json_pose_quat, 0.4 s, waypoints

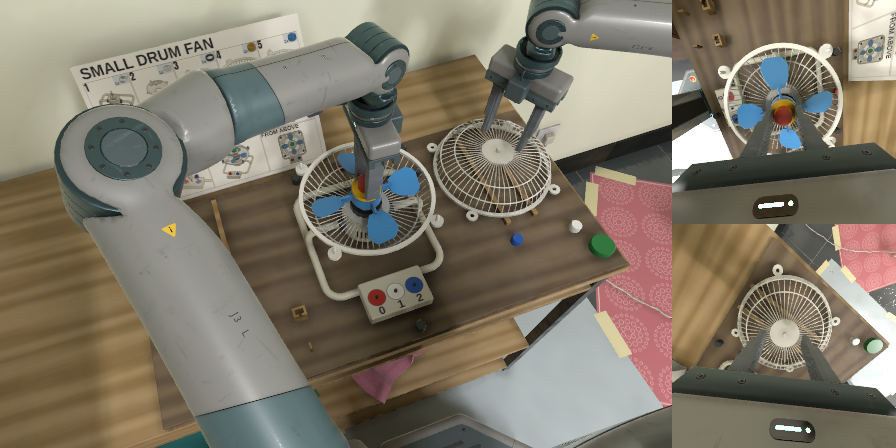R 644 -246 125, 0 0 -100, -87 -50 0, 64. L 602 54 170, 0 0 -100, 100 -4 0, 42. Base. Camera 150 250 849, 49 -15 -86, -33 -94 -2
{"right": {"position": [0.644, -0.246, 0.125], "rotation": [0.002, -0.865, 0.501, -0.001], "gripper": 0.064}, "left": {"position": [0.602, 0.054, 0.170], "rotation": [0.002, -0.721, -0.693, 0.000], "gripper": 0.042}, "base": [0.000, 0.000, 0.000]}

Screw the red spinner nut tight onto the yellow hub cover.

{"left": {"rotation": [0.003, -0.712, -0.702, 0.000], "gripper": 0.022}}
